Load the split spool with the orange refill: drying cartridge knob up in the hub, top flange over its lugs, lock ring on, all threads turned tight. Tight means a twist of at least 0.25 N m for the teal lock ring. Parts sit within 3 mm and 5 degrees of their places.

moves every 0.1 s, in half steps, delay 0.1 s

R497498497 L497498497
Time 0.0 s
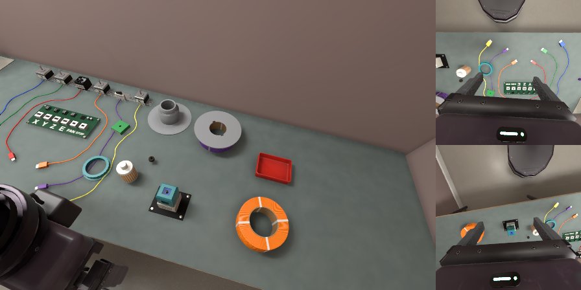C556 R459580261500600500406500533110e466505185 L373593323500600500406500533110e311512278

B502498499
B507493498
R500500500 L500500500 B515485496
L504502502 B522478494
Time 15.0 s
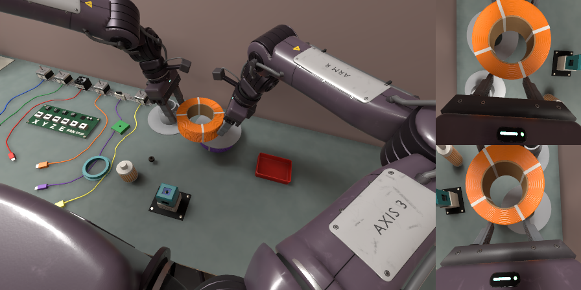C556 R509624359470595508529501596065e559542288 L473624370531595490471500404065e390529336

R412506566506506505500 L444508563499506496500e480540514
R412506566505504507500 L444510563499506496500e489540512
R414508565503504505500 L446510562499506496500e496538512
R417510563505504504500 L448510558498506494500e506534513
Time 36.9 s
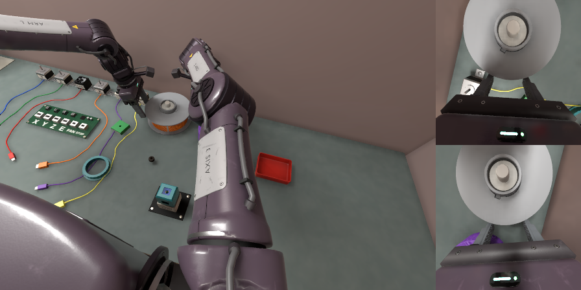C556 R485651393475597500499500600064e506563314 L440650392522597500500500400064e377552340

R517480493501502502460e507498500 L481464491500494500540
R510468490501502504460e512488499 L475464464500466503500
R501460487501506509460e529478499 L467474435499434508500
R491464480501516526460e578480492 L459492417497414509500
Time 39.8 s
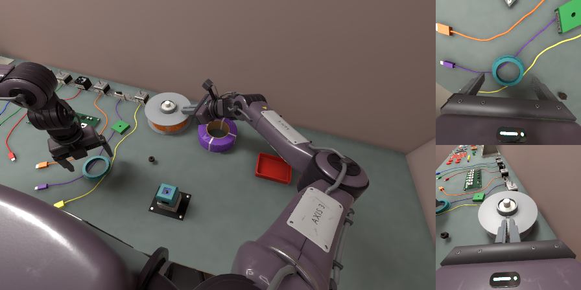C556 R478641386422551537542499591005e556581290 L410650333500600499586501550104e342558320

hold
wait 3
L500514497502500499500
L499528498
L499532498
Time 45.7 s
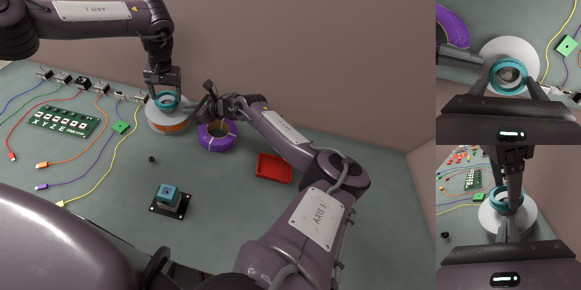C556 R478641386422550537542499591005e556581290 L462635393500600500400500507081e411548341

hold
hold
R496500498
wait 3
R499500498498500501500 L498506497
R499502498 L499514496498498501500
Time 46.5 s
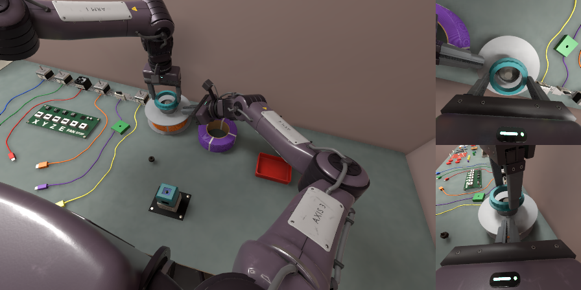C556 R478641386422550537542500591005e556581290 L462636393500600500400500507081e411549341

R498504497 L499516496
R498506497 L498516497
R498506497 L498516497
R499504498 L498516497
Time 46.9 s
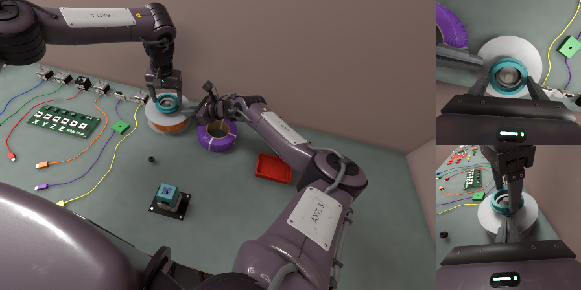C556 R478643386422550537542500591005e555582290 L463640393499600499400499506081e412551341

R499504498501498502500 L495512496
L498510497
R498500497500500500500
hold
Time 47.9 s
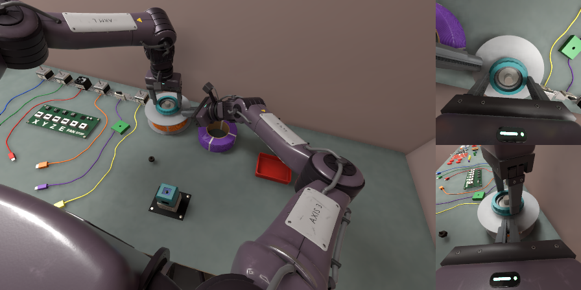C556 R478644386421550536542500591005e555583290 L462642393499600499400499506081e413552341

R499512498
R499518496
hold
R501518494
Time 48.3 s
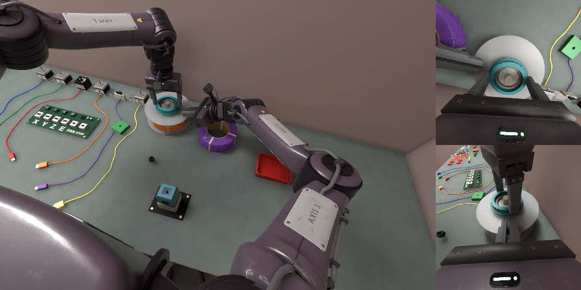C556 R477644386420548537542499591005e554583290 L462642393499600500400499506081e413553341

hold
hold
L498504497500534500500
R500522493 L498504497500570500500
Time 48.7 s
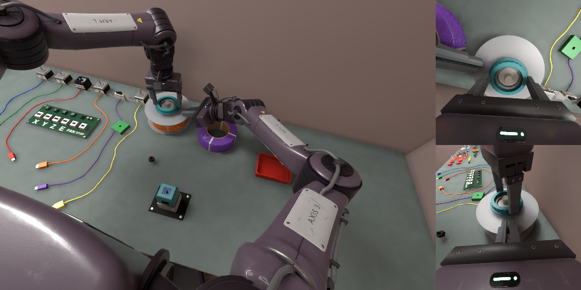C556 R478644386420548537542499591005e554584290 L462642393499600500400499509081e413553341

R500524493 L498504497500594500500e511480495
R500526493 L498504497500608500500
R500528493 L498504497500616500500
L498504497500618500500e509502499
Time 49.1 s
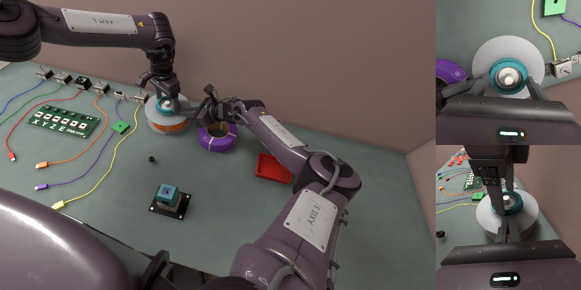C556 R478644386420547537542499591005e554584290 L462642393499600500442499581081e414547340

R500530493 L499504496500618500500
L499502496500618500500e504502499
L499502496500618500500e506512501
L499502496500618500500e501512502
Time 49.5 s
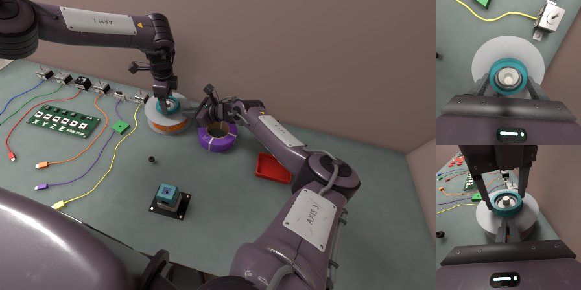C556 R477644387420547537541499591005e554584290 L462642393500600501527499596081e413547340

L499502496500618500500
L499502496500618500500e506498498
L499502496500618500500e504502499
L499502496500616500500e503506500
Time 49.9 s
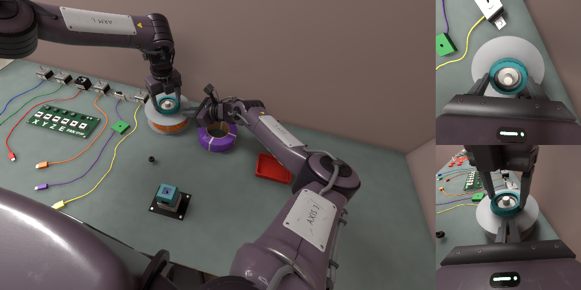C556 R477644387420547537541499591005e554584290 L462642393500600501592499539081e413547340

L498502494500618500500e503504500
L498502494500618500500e504502499
L498502494500618500500e504502499
L498502494498618501500e509504499
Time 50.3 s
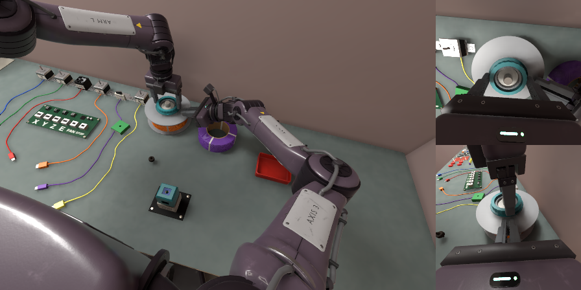C556 R477644387420547537541499591005e554584290 L463642393501600501588500453081e413546340

L498502494498618501500e509504499
L498502494500618500500e509502499
L497502495500616500500e509504499
L497502495500616500500e509504499
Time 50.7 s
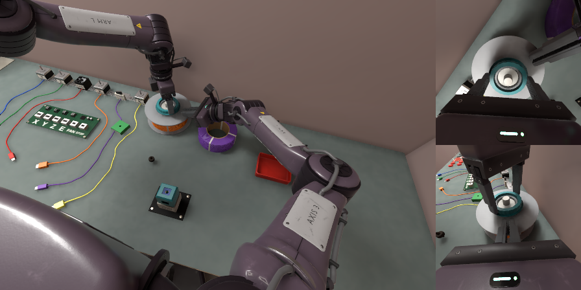C556 R477644387420547537541499591005e554584290 L463642393501600500519500402081e413546340

L497502495501618502500e509504499
L497502495501614502500
L497502495500592500500
L498502497500566500511
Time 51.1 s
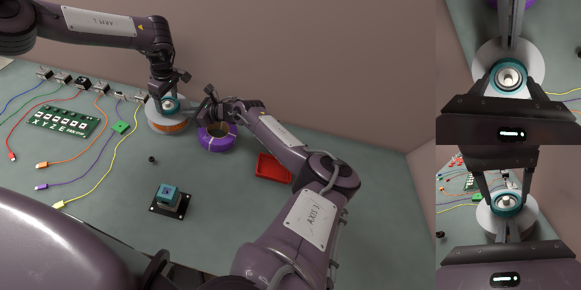C556 R477644387420547537541499591005e554584290 L463642393500600499442500419081e415544339

R501530492 L498502497500538500500
L498500497500516500500
hold
L497500500
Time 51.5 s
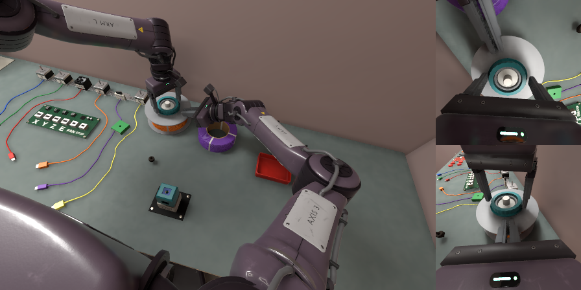C556 R478644386420547537542499591005e554584290 L462642392500600499428499430092e416543338

hold
hold
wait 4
L500502503
hold
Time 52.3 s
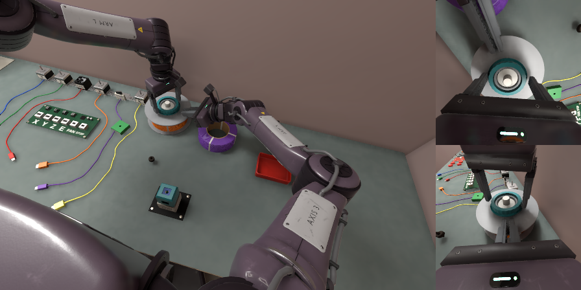C556 R478644386420547537542499591005e554584290 L462643393500600499429500430092e416543338

hold
hold
L498500501500456500500
L498500501500412500500e494538509
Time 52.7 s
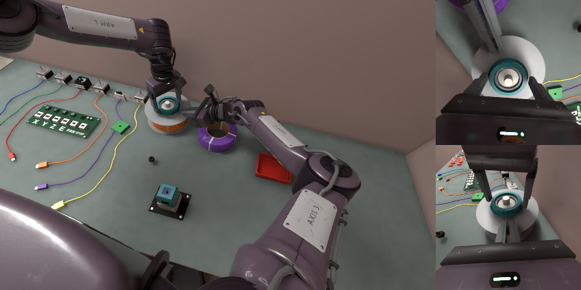C556 R478644386420547537542499591005e554584290 L463642393500600499439500421092e416544339

L497500500500394500500
L497500500500388500500
L499500498500384500500
L497500500500384500500
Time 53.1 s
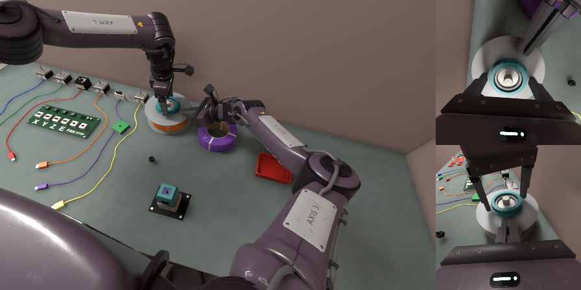C556 R477644387420547537541499591005e554584290 L463642393501600500519500402092e413551341

L497500500500386500500
L497500500500384500500e503518500
L499500498500384500500e504504499
L500502500500384500500e509500499
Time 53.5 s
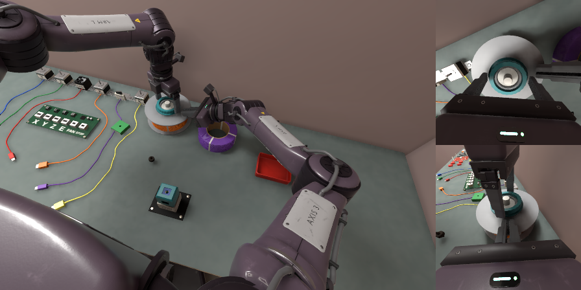C556 R477644387420547537541499591005e554584290 L463642393500600501589500453092e412554341

L500500500500384500500e509500499
L497500500500384500500e506500498
L497500500500384500500e510500498
L497500500500384500500e509502499
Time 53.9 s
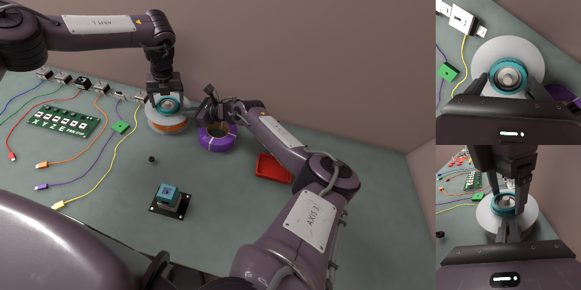C556 R478644386420547537542499591005e554584290 L462642393500600501592500540092e413554341

L499500498500384500500e509504499
L499502498500386500500e509506499
L500498500500384500500e509498499
L497500500500386500500e510500498
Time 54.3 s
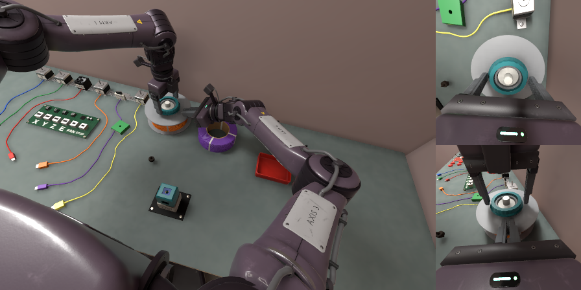C556 R477644387420547537541499591005e554584290 L463642393499600501527499596092e413553341

R501532492 L497500500500392500500
L497500500500406500468e509504499
L496502498499442498500
L499500498499478498500
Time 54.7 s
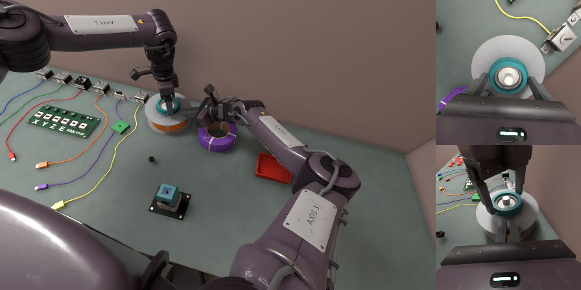C556 R478644386420547537541499591005e554584290 L463642393499600500462499592089e413553341

hold
hold
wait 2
L499500498500544500500
L499500498500588500500
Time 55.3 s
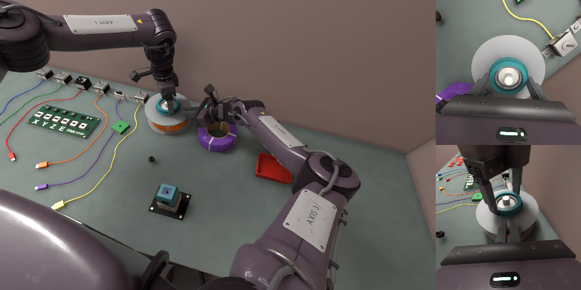C556 R477644387420547537541499591005e554584290 L462642393499600500464500593081e413553341

L499500498500608500500e511476495
L499500498500614500500
L499500498500614500500
L500500500500616500500e506500498
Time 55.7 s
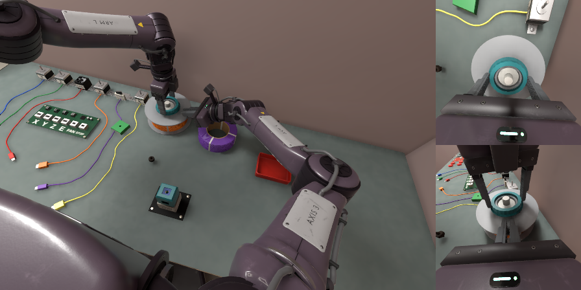C556 R477644387420547537541499591005e554584290 L462642393500600500535500594081e414549340

L500500500500616500500e503508500
L500500500500616500500
L500500500500616500500e506498498
L500500500500616500500e500504500
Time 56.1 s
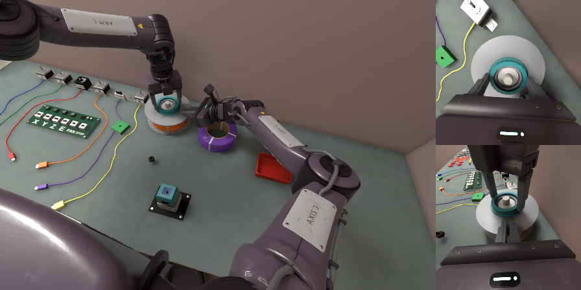C556 R477644387420547537541499591005e554584290 L462643393500600501598500521081e414547340

L500500500500616500500e504504499
L500500500500616500500e504504499
L500500500500616500500e504502499
L500500500500616500500e506500498
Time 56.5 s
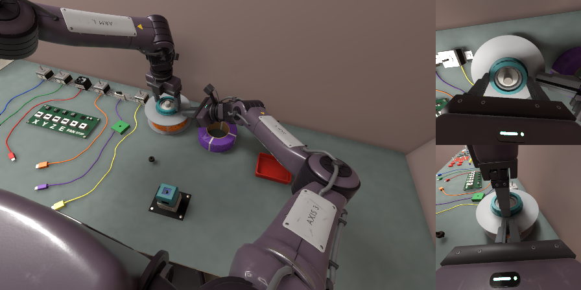C556 R477644387420547537541499591005e554584290 L462643393500600500578500437081e414547340

L500500500500616500500e504504499
L500500500500616500500e504506499
L500500500499614498500e504504499
L500500500499614498500e509504499
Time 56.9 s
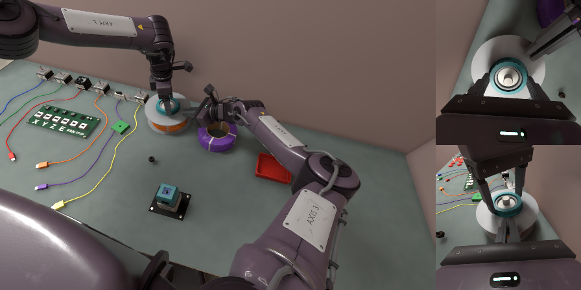C556 R477644387420547537541499591005e554584290 L462643393500600500500500400081e414547340

L499500498500606500500e509504499
L499500498500592500511
L499500498500556500500
L500500497500522500500
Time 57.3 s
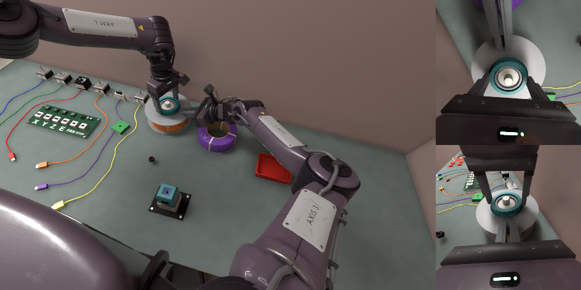C556 R477644387420547537541499591005e554584290 L462643393500600500432500426081e415545339

R501530492
hold
hold
hold
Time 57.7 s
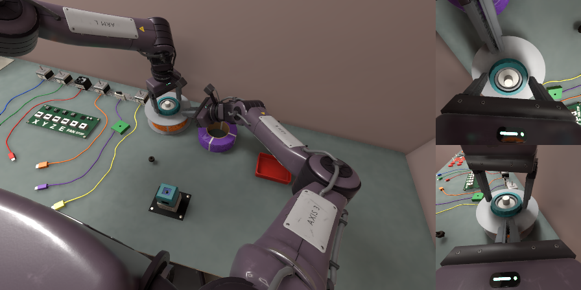C556 R478644386420547537542499591005e554584290 L463643393500600500429500430092e415545339

hold
L498500501499468498500
L498500501499432498500
L496502501500406500500
L496502501500392500500
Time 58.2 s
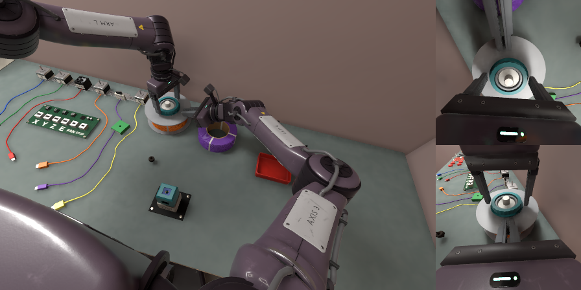C556 R478644386420547537542499591005e554584290 L463643393501600499457500410092e414548340

L497500500500386500500
L497500500500384500500
L497502500498384501500
L497502500498384501500
